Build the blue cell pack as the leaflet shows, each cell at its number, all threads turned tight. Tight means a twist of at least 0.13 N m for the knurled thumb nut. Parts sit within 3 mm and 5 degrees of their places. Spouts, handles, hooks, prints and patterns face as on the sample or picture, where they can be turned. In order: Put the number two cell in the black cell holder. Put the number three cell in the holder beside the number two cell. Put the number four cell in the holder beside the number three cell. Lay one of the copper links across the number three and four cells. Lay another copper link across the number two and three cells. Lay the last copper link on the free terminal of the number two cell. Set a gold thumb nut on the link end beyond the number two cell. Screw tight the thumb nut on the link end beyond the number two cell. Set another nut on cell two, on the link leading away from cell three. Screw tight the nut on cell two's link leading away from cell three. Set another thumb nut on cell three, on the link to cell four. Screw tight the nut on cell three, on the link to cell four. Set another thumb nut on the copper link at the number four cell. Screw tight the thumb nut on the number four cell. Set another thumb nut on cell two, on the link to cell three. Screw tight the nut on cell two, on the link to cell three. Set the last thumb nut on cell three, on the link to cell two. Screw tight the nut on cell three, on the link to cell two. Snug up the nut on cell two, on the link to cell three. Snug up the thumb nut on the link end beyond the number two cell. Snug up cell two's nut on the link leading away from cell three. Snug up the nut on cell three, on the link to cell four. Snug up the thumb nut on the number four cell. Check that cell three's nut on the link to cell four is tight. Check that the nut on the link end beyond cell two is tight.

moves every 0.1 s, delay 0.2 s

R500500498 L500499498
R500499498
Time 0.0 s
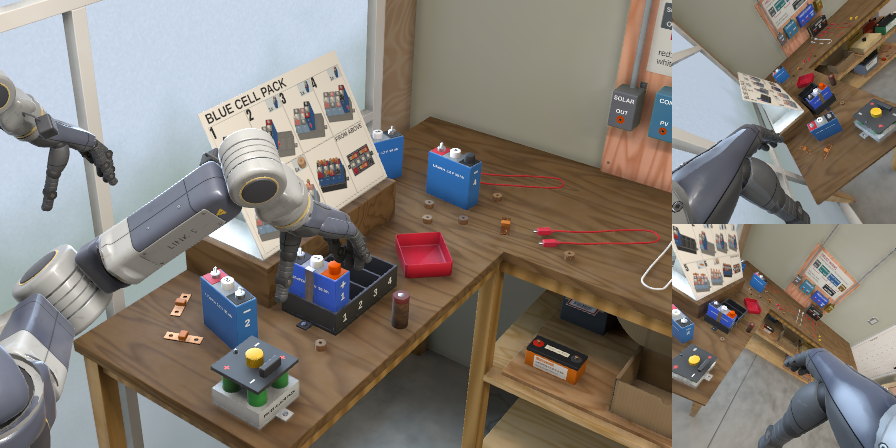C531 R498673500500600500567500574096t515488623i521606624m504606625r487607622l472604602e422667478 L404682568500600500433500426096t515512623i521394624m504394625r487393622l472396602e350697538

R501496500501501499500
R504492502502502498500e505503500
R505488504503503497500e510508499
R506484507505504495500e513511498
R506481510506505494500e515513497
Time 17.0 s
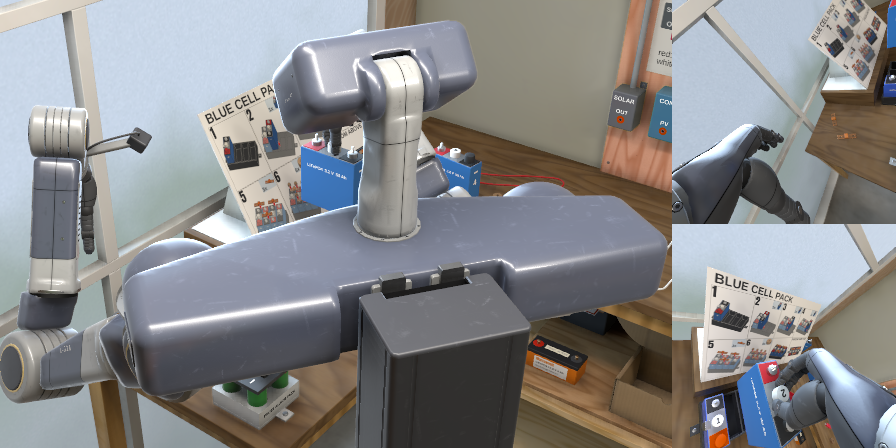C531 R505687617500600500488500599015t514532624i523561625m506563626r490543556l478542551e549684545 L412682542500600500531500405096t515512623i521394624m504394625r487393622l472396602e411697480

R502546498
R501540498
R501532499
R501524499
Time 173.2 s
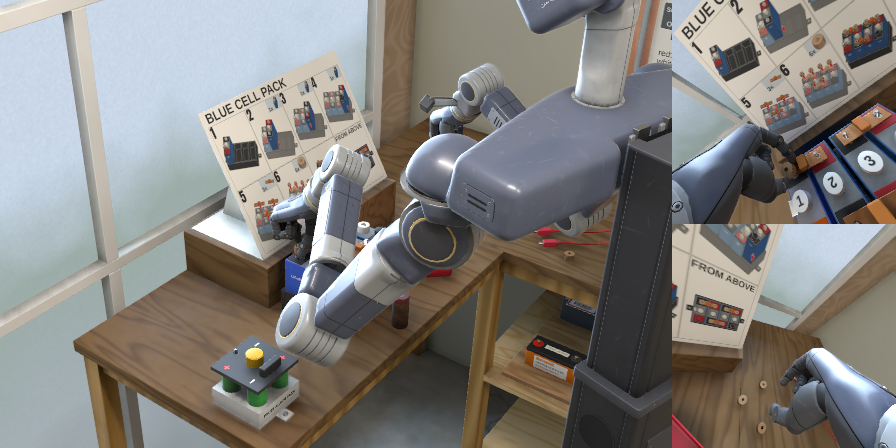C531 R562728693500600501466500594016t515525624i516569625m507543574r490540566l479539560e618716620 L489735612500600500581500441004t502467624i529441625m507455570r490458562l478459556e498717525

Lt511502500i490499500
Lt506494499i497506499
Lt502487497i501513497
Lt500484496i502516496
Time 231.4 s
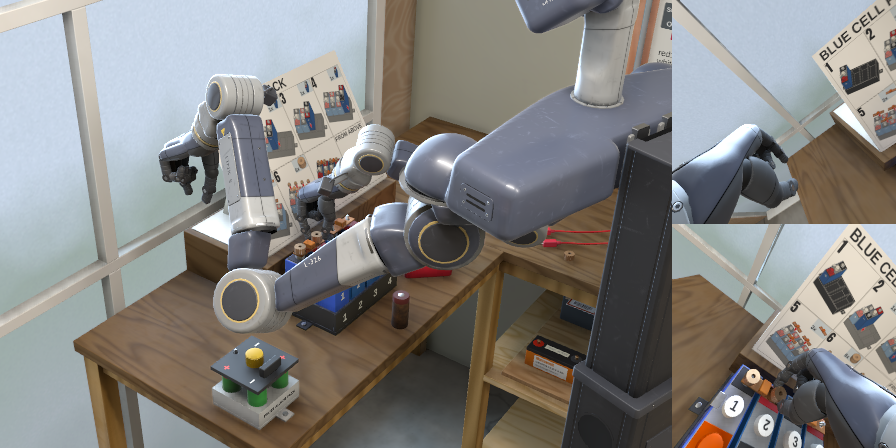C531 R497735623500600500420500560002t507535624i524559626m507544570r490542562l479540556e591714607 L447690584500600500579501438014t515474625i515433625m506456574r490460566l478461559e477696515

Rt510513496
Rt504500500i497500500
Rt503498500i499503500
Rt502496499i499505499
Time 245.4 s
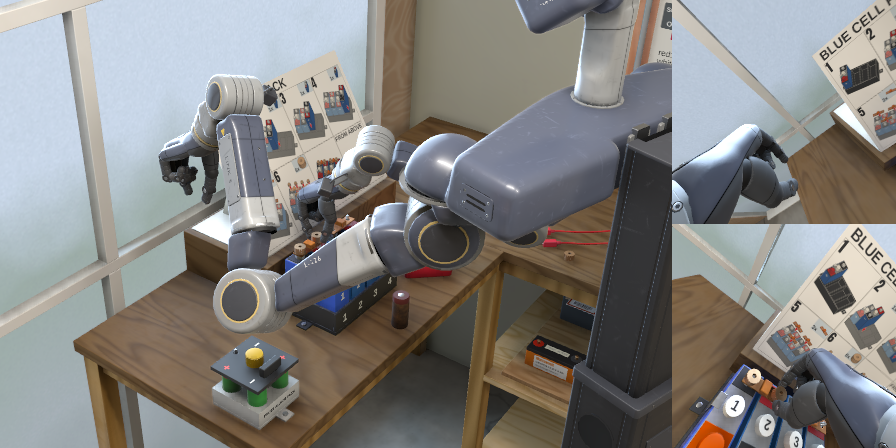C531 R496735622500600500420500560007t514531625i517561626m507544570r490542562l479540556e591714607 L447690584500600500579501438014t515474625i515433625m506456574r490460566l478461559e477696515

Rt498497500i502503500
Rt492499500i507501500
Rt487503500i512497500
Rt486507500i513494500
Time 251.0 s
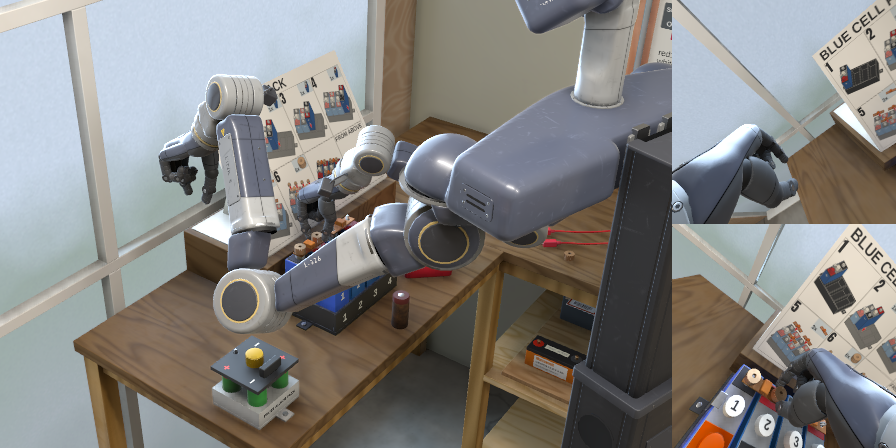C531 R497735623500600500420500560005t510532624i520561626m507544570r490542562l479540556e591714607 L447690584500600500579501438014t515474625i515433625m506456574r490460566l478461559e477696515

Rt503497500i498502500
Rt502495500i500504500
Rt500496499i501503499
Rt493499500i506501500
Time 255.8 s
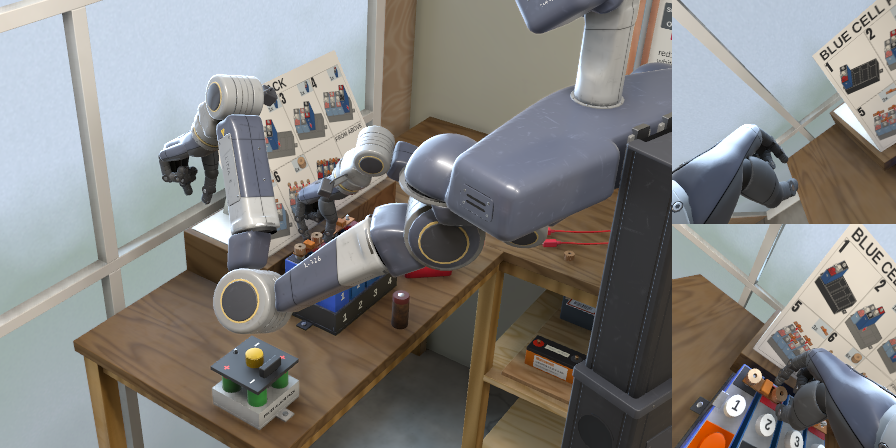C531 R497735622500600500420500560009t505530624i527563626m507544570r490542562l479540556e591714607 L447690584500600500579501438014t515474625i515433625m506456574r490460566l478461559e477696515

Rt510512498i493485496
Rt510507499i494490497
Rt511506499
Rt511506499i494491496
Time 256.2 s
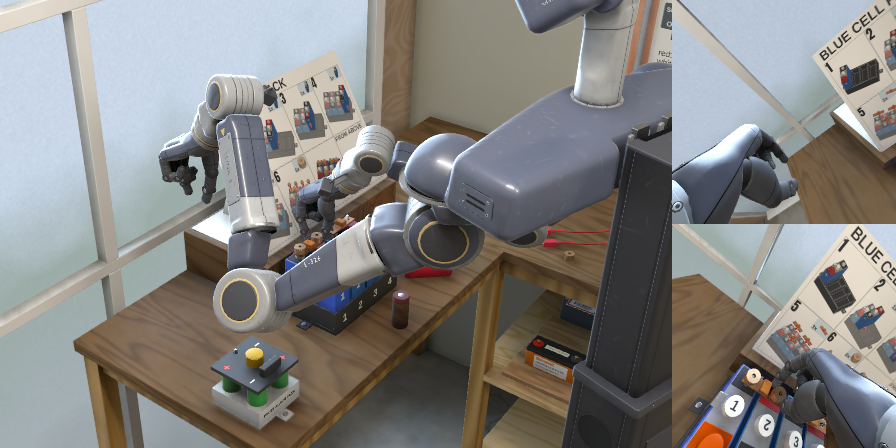C531 R497735623500600500420500560000t504538624i527557626m507544570r490542562l479540556e591714607 L447690584500600500579501438014t515474625i515433625m506456574r490460566l478461559e477696515

Rt511507498
Rt511509497i495489496
Rt511510496i495489495
Ri495488495
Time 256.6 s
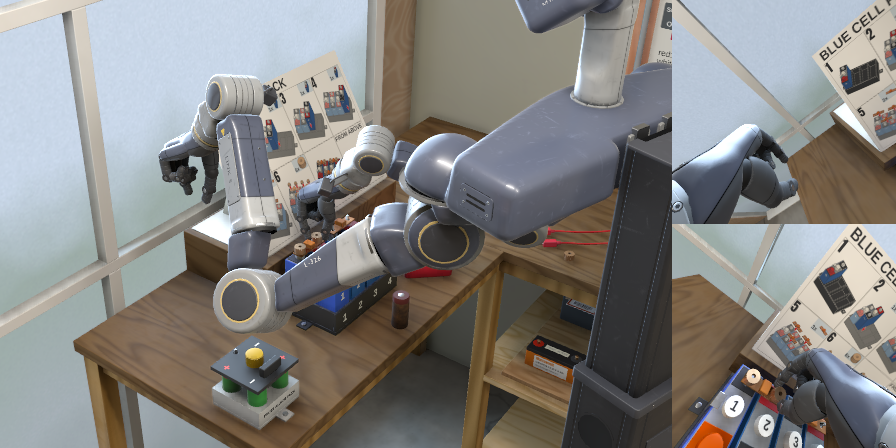C531 R497735623500600500420500560003t507535625i523560626m507544570r490542562l479540556e591714607 L447690584500600500579501438014t515474625i515433625m506456574r490460566l478461559e477696515

Rt510512496
hold
Rt503498500i499502500
Rt501495499i499505500
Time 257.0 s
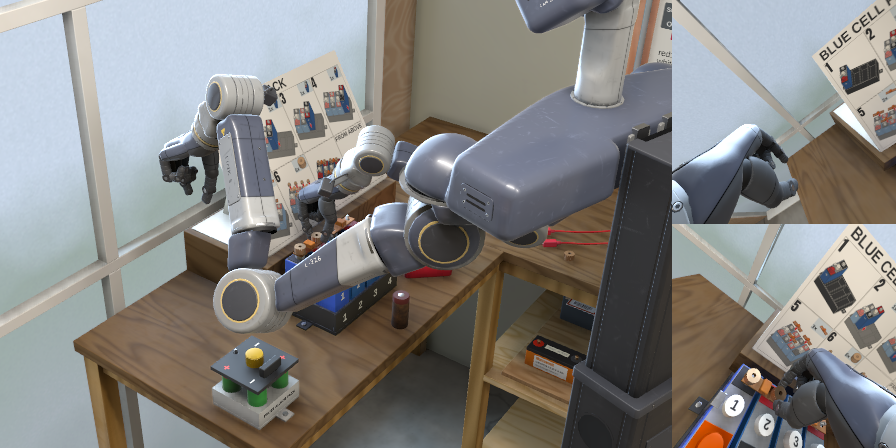C531 R497735623500600500420500560006t514532624i516561626m507544570r490542562l479540556e591714607 L447690584500600500579501438014t515474625i515433625m506456574r490460566l478461559e477696515

Rt500495500i500504500
Rt494497500i505502500
Rt489501500i511498500
Rt486506500i514495500
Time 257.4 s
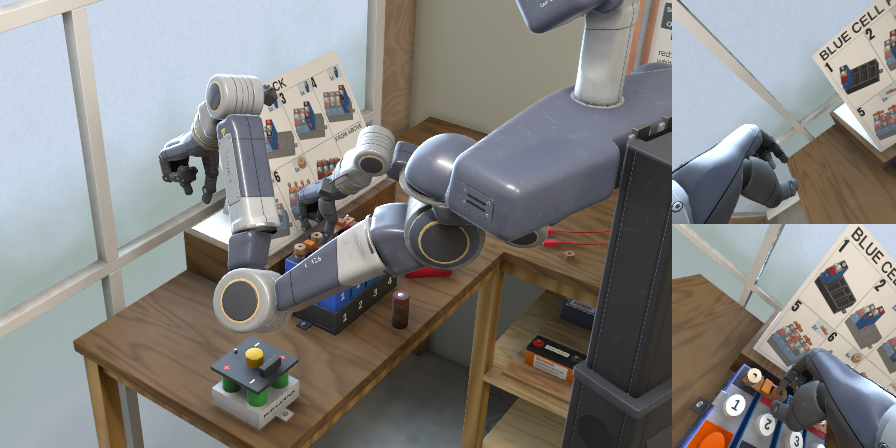C531 R497735622500600500420500560012t516528624i515565626m507544570r490542562l479540556e591714607 L447690584500600500579501438014t515474625i515433625m506456574r490460566l478461559e477696515

Rt490508500i510493500
Rt498509500i503492499
Rt506511499i496489498
Rt510512498i493486496
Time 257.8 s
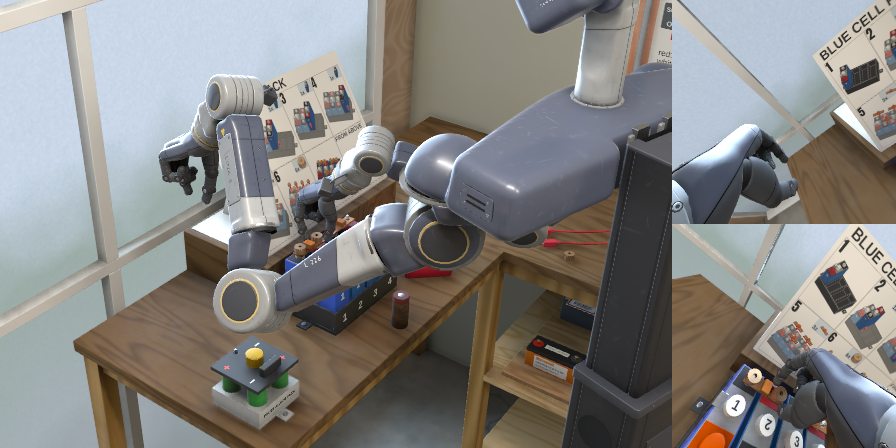C531 R497735622500600500420500560007t503531624i529561626m507544570r490542562l479540556e591714607 L447690584500600500579501438014t515474625i515433625m506456574r490460566l478461559e477696515

Rt510507499i494489497
Ri495491497
Rt510507498i495491496
Rt511508498i495491496
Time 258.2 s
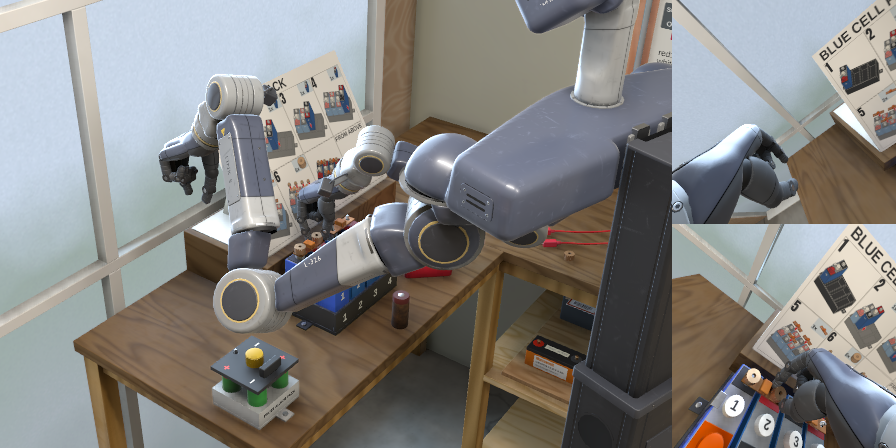C531 R497735623500600500420500560000t505537624i527557626m507544570r490542562l479540556e591714607 L447690584500600500579501438014t515474625i515433625m506456574r490460566l478461559e477696515

Rt511508497i494490496
Rt511510497
Rt512511496i495489496
hold
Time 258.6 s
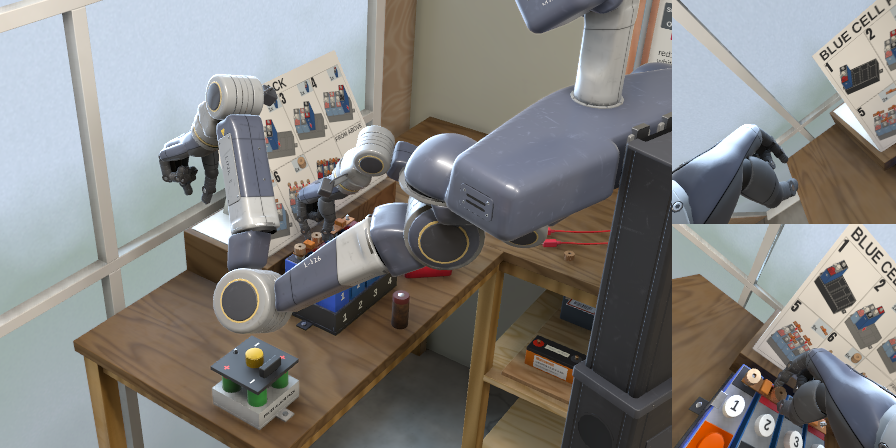C531 R497735623500600500420500560002t507535624i524559626m507544570r490542562l479540556e591714607 L447690584500600500579501438014t515474625i515433625m506456574r490460566l478461559e477696515

Ri498488495
Rt504499499i497501499
Rt503496499i498504499
Rt502495500i499504500
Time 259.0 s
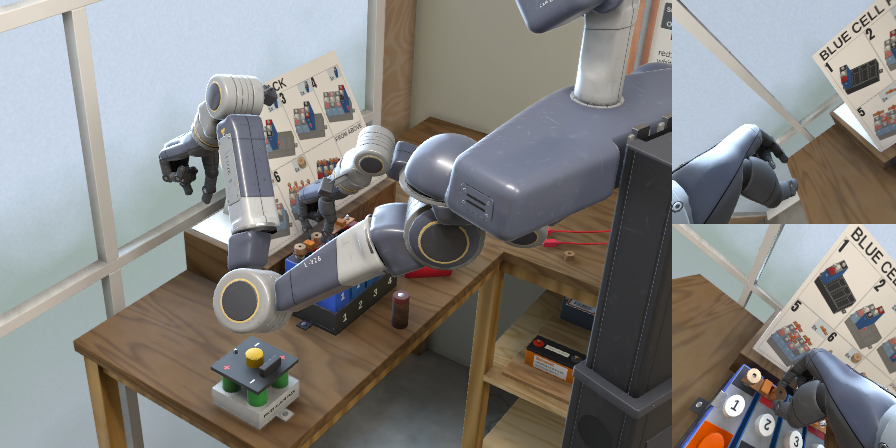C531 R497735623500600500420500560006t513532625i517561626m507544570r490542562l479540556e591714607 L447690584500600500579501438014t515474625i515433625m506456574r490460566l478461559e477696515

Rt497497500i503503500
Rt491500500i509500500
Rt486504500i513496500
Rt487507500i512493500
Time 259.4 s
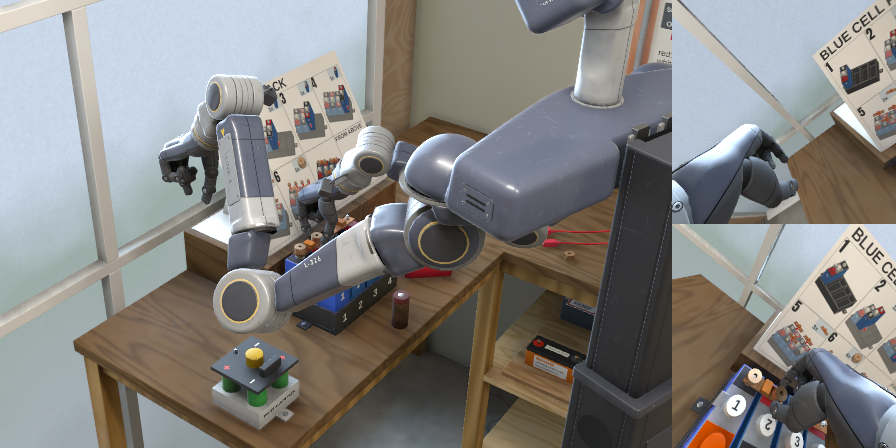C531 R497735622500600500420500560013t516528624i516565626m507544570r490542562l479540556e591714607 L447690584500600500579501438014t515474625i515433625m506456574r490460566l478461559e477696515

Rt494508500i506492500
Rt503510499i498490498
Rt509512498i493487496
Rt511508499
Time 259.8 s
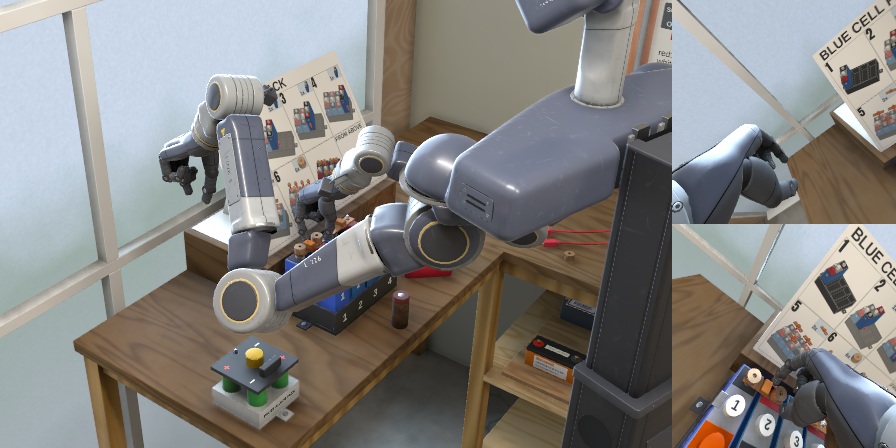C531 R497735622500600500420500560005t501533624i530561626m507544570r490542562l479540556e591714607 L447690584500600500579501438014t515474625i515433625m506456574r490460566l478461559e477696515

Ri495491497
Rt510507499i495491497
Rt511507498
Rt511508497i494490496
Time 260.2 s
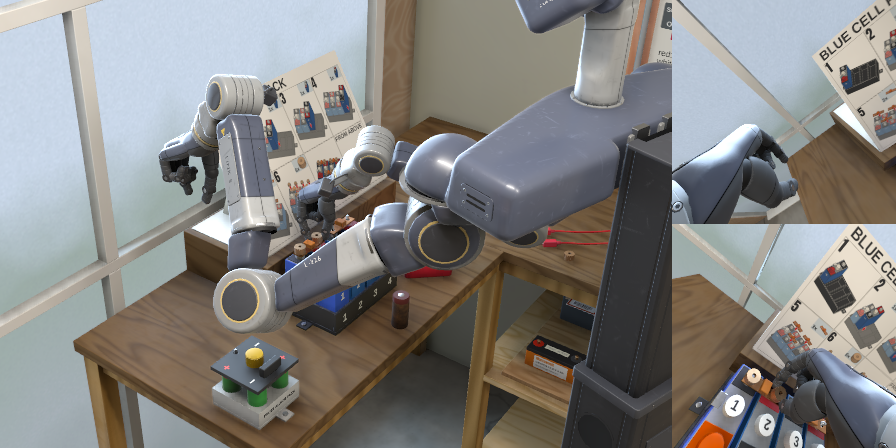C531 R497735623500600500420500560000t505537624i527557626m507544570r490542562l479540556e591714607 L447690584500600500579501438014t515474625i515433625m506456574r490460566l478461559e477696515

Rt512509497
R502500499t512510496i495489495
Rt511512496i496488495
Rt510513496
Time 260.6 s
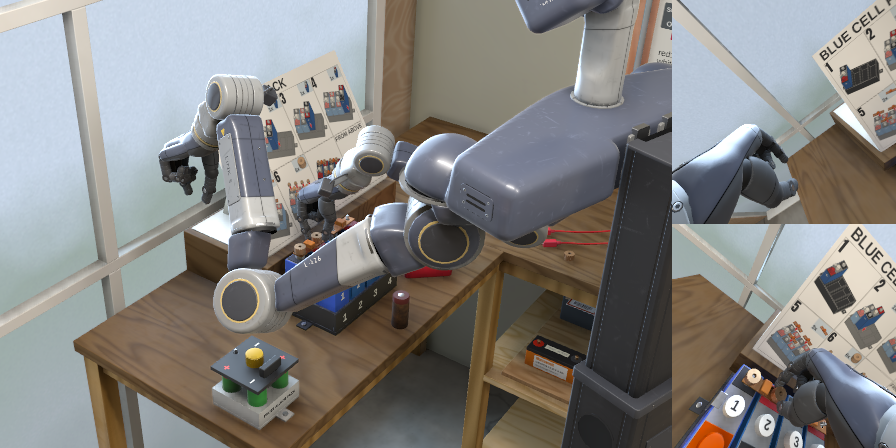C531 R496735622500600500420500560004t508533624i522560626m507544570r490542562l479540556e591714607 L447690584500600500579501438014t515474625i515433625m506456574r490460566l478461559e477696515

Rt505500500i497500500
Rt503497500i499502500
Rt501495500i499504500
Rt499496499i501503499
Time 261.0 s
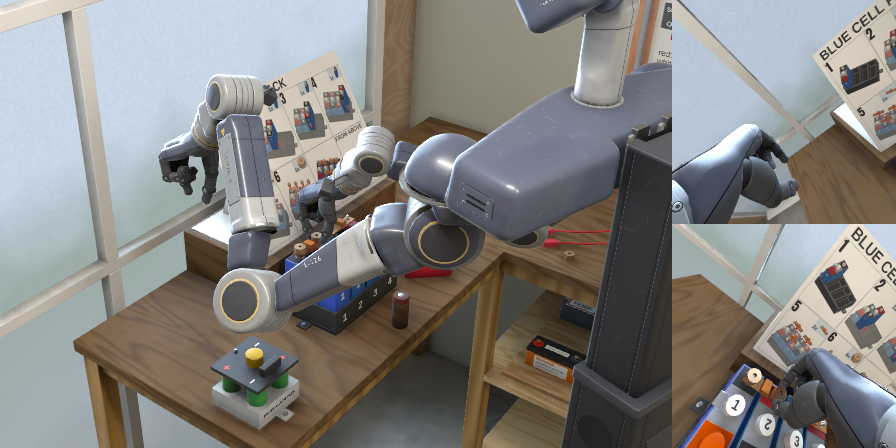C531 R497735622500600500420500560007t516532624i516562626m507544570r490542562l479540556e591715607 L447690584500600500579501438014t515474625i515433625m506456574r490460566l478461559e477696515

Rt493498500i506501500
Rt487503500i511498500
Rt485506500i513494500
Rt491508500i509493500
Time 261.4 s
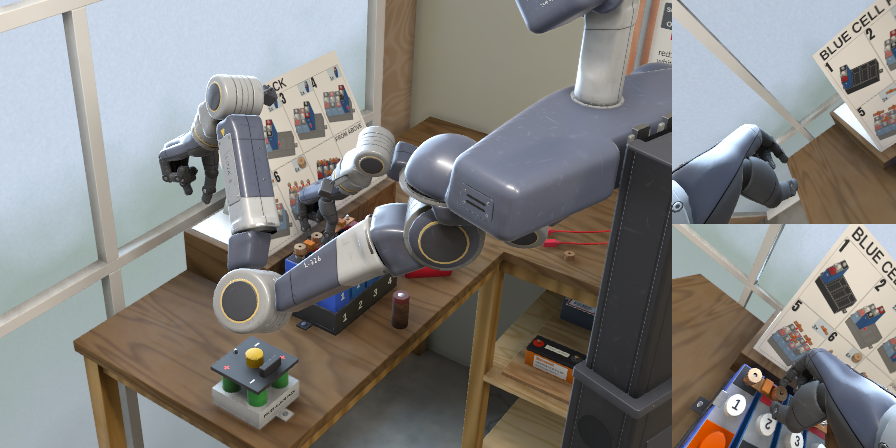C531 R497735622500600500420500560013t515527624i517566626m507544570r490542562l479540556e591715607 L447690584500600500579501438014t515474625i515433625m506456574r490460566l478461559e477696515

Rt500509500i502491499
Rt507512499i495488497
Rt510512498i493485496
Rt510507499i494490497
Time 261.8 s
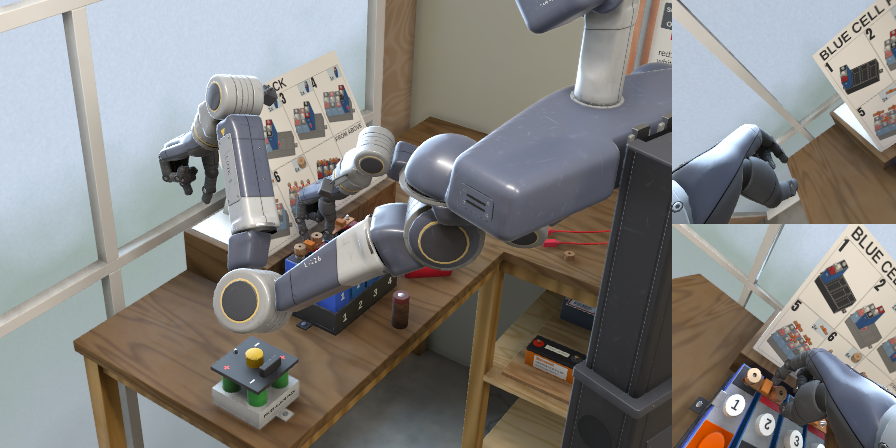C531 R497735623500600500420500560003t502535624i530560626m507544570r490542562l479540556e591715607 L447690584500600500579501438014t515474625i515433625m506456574r490460566l478461559e477696515

hold
Rt511506498i495491496
Rt511508497i495490495
Rt511509496i494490495
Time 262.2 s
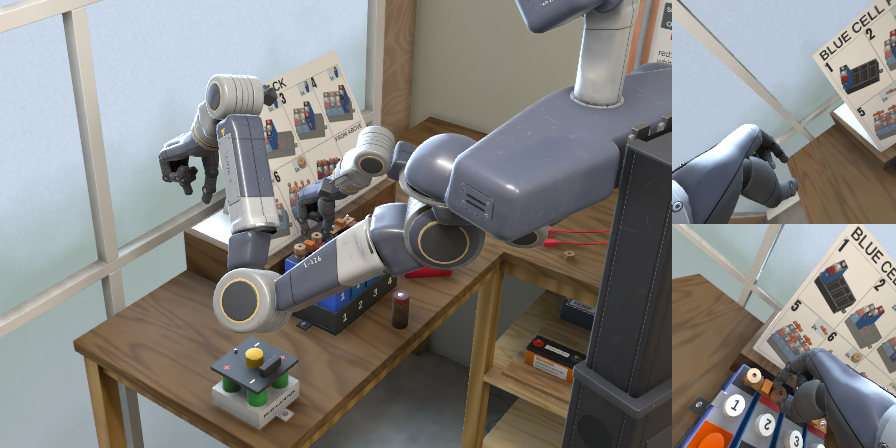C531 R497735622500600500420500560000t505537624i526558626m507544570r490542562l479540556e591715607 L447690584500600500579501438014t515474625i515433625m506456574r490460566l478461559e477696515

Rt511510496i494489495
Rt511511496
Rt510512496i497487496
Rt509513496i499487496
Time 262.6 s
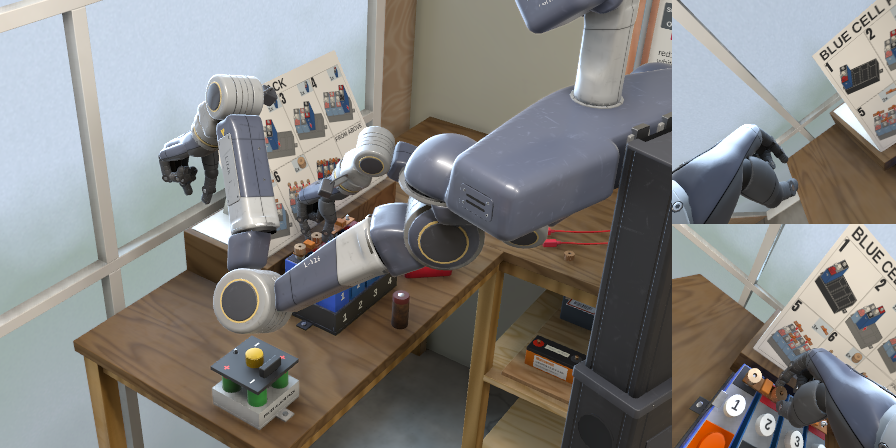C531 R497735622500600500420500560005t509533624i520561626m507544570r490542562l479540556e591715607 L447690584500600500579501438014t515474625i515433625m506456574r490460566l478461559e477696515

Rt504499500i498501500
Rt502495500i499503500
Rt500495500i499504500
Rt495497500i503502500
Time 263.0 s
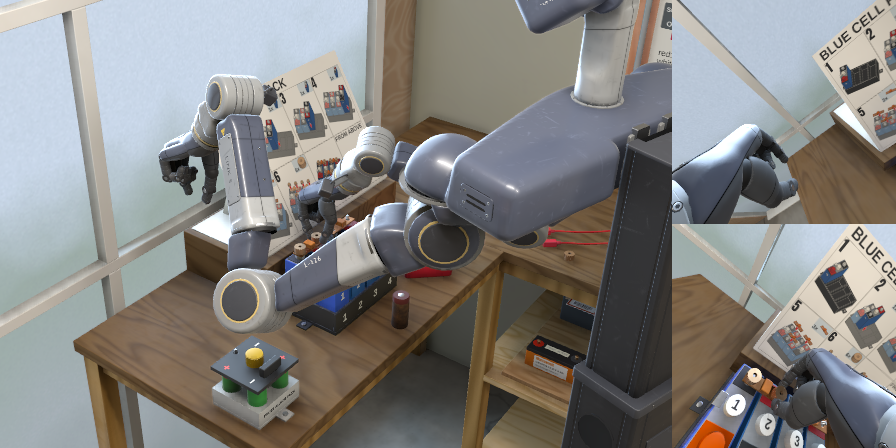C531 R497735622500600500420500560006t516532624i516562626m507544570r490542562l479540556e591715607 L447690584500600500579501438014t515474625i515433625m506456574r490460566l478461559e477696515

Rt489501500i509499500
Rt486505500i514495500
Rt488507500i512494500
Rt496508500i505492499
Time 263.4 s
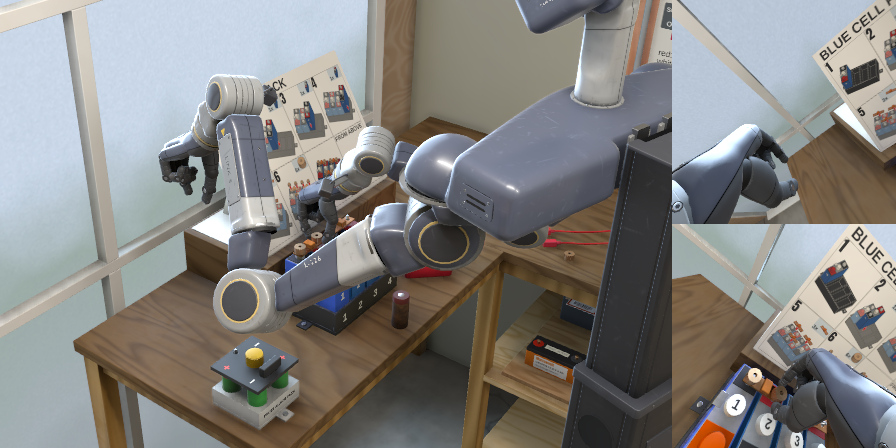C531 R497735622500600500420500560013t512528624i519565626m507544570r490542562l479540556e591715607 L447690584500600500579501438014t515474625i515433625m506456574r490460566l478461559e477696515

Rt504511499i497489497
Rt510513498i493486496
Rt511508499
Ri494491497
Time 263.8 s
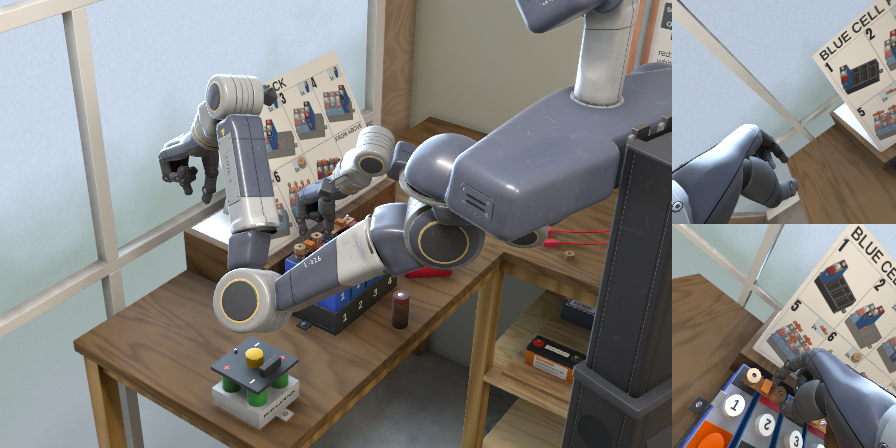C531 R497735623500600500420500560001t503536624i529559626m507544570r490542562l479540556e591715607 L447690584500600500579500438014t515474625i515433625m506456574r490460566l478461559e477696515

Rt511507498
Ri494490496
Rt511508497
Rt511509496i495489495
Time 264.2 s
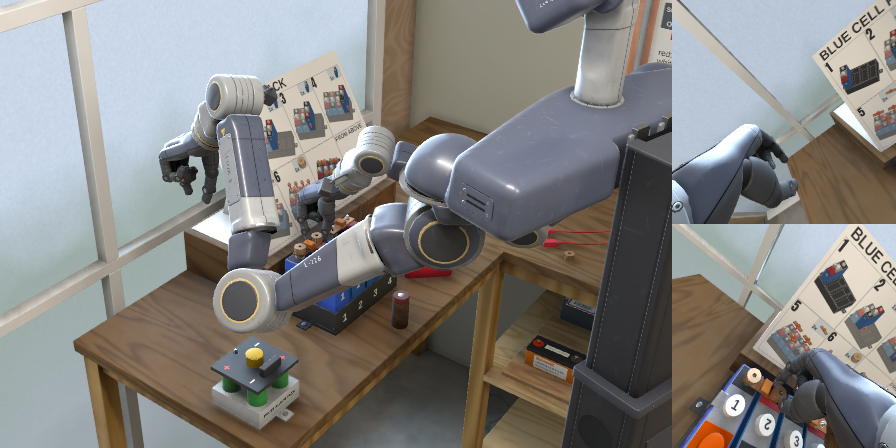C531 R497735622500600500420500560000t506536625i525558626m507544570r490542562l479540556e591715607 L447690584500600500579501438014t515474625i515433625m506456574r490460566l478461559e477696515

Rt511511496i495489495
Rt510512496
Rt509513496
Rt504499500i498500500
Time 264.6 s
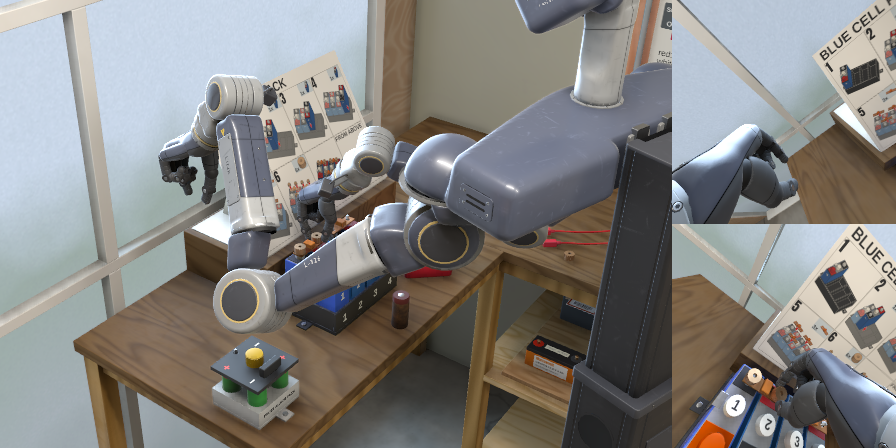C531 R497735622500600500420500560005t511533624i520561626m507544570r490542562l479540556e591715607 L447690584500600500579501438014t515474625i515433625m506456574r490460566l478461559e477696515

Rt502497500i498502500
Rt501495500i498504500
Rt498496499i501503499
Rt492499500i507501500
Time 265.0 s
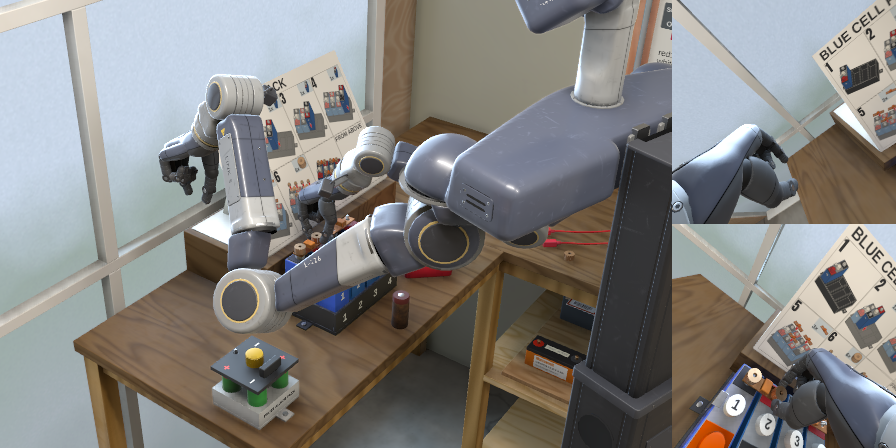C531 R497735622500600500420500560009t516531624i516563626m507544570r490542562l479540556e591715607 L447690584500600500579501438014t515474625i515433625m506456574r490460566l478461559e477696515

Rt487503500i512497500
Rt486507500i513494500
R501500500t493508499i508492499
Rt501510499i500490498
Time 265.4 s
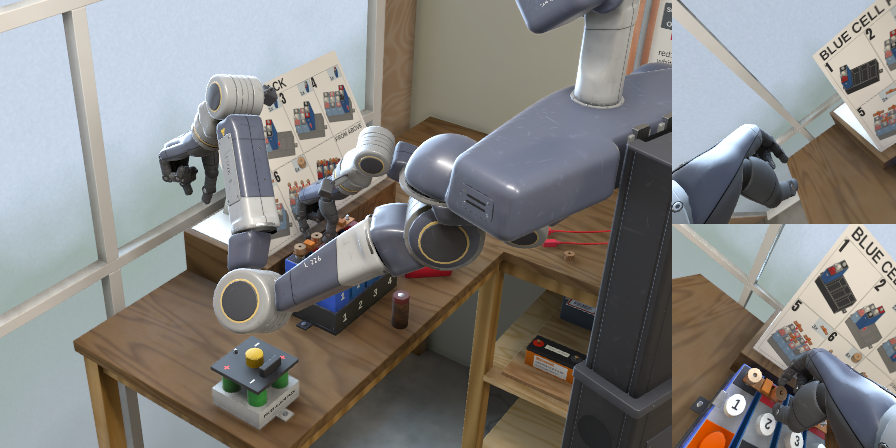C531 R497735622500600500420500560013t512527624i519566626m507544570r490542562l479540556e591715607 L447690584500600500579501438014t515474625i515433625m506456574r490460566l478461559e477696515

Rt508512499i494487497
Rt510512498i493486496
Rt510507499i495491497
Rt510507499i495491497
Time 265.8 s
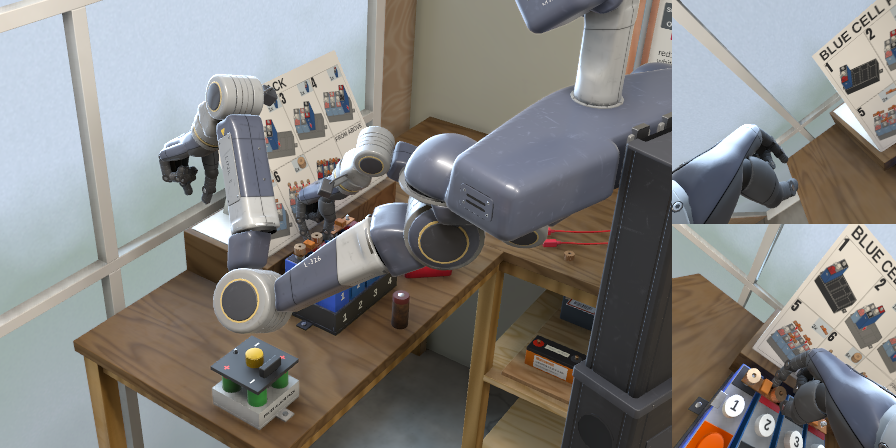C531 R497735623500600500420500560000t503537624i528557625m507544570r490542562l479540556e591715607 L447690584500600500579500438014t515474625i515433625m506456574r490460566l478461559e477696515

Rt511506498i495491496
Rt512507498i495491496
Rt512509497i494490496
Rt512510497
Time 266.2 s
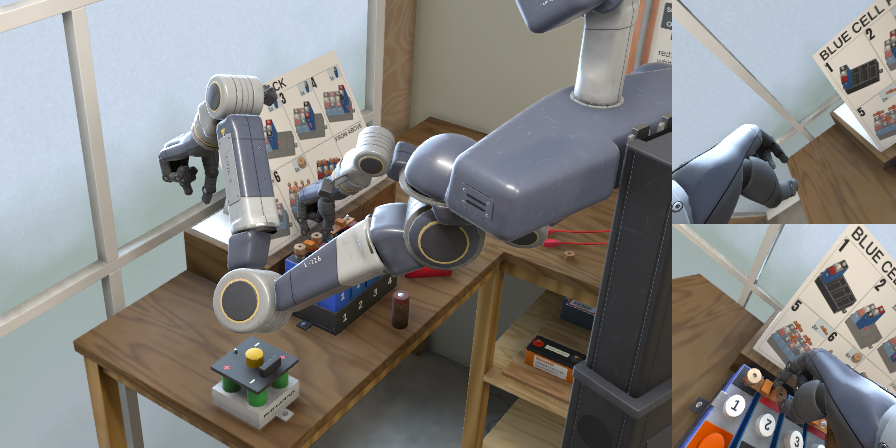C531 R497735622500600500420500560000t505536624i525558626m507544570r490542562l479540556e591715607 L447690584500600500579501438014t515474625i515433625m506456574r490460566l478461559e477696515

Rt511511496i495489496
Rt510512496
Rt509513496
Rt504498500i499502500
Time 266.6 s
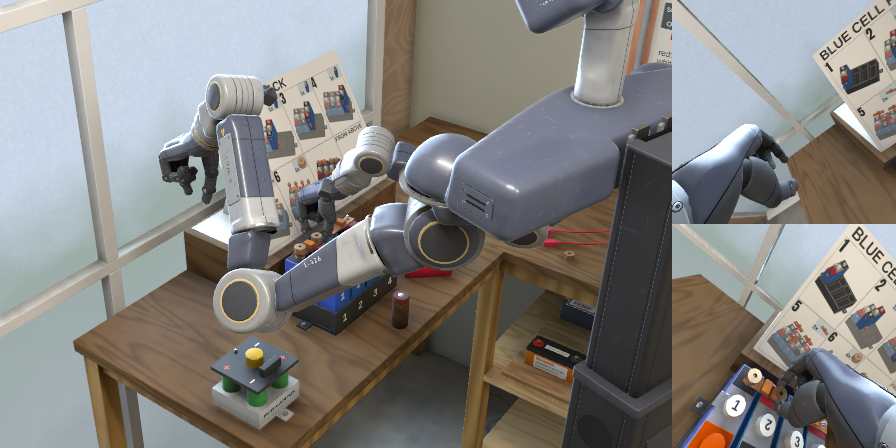C531 R496735622500600500420500560006t511532624i519561626m507544570r490542562l479540556e591715607 L447690584500600500579501438014t515474625i515433625m506456574r490460566l478461559e477696515

Rt503495500i499505500
Rt500495500
Rt494497500i504502500
Rt488502500i510498500
